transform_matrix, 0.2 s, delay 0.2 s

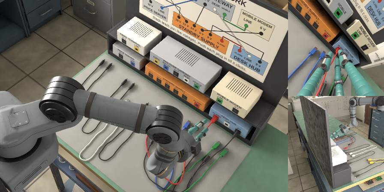R 616 -324 72, 94 1 -35, 35 0 94, 25. Base. Camera -137 -605 1257, 48 37 -80, 64 -77 4
matrix: -0.013 0.347 0.938 0.616 1.000 0.005 0.012 -0.324 0.000 0.938 -0.347 0.072; gripper: 0.025
base: 0.000 0.000 0.000

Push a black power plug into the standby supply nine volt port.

matrix: -0.131 0.339 0.932 0.528 0.991 0.048 0.122 -0.280 -0.003 0.940 -0.342 0.072
